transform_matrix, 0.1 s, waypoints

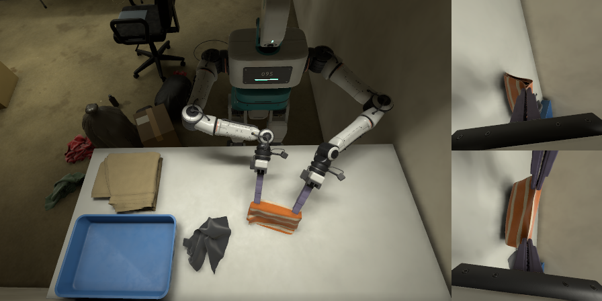R 633 -45 938, 85 -12 -51, 49 -13 86, 2. L 672 103 941, 75 -45 -49, 49 -13 86, 3. Base. Camera 911 -115 1869, -48 -6 -88, -3 100 -5
right matrix: 0.170 0.492 0.854 0.633 0.984 -0.129 -0.122 -0.045 0.050 0.861 -0.506 0.938; gripper: 0.002
left matrix: 0.449 0.492 0.746 0.672 0.885 -0.127 -0.449 0.103 -0.126 0.861 -0.493 0.941; gripper: 0.003
base: 0.000 0.000 0.000

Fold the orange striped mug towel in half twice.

right matrix: 0.167 0.501 0.849 0.606 0.985 -0.129 -0.117 -0.039 0.051 0.856 -0.515 0.918; gripper: 0.000
left matrix: 0.450 0.499 0.740 0.645 0.884 -0.133 -0.448 0.110 -0.125 0.856 -0.501 0.920; gripper: 0.000
